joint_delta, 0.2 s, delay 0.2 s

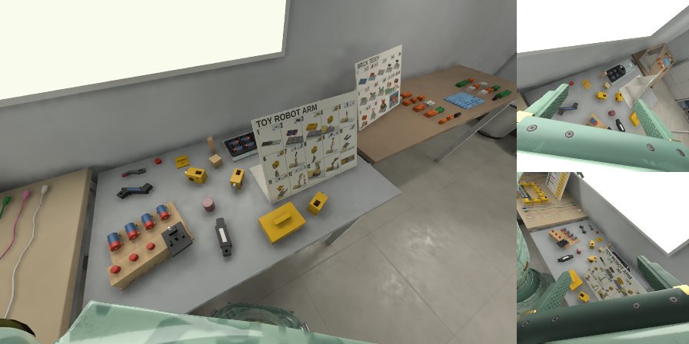R joints 106 58 -45 92 -86 106 -87, 479 -231 558, 22 82 -53, 91 3 42, 110. L joints 109 101 -65 87 -87 98 -41, 424 561 446, 68 -43 -60, -23 -90 38, 110. Torso joints 255. Base. Head 7 51. Camera 176 10 564, 62 7 -78, 11 -99 0

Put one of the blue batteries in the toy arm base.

R500500500501500500501500 L500500500500500500499500 B554436525 E500500
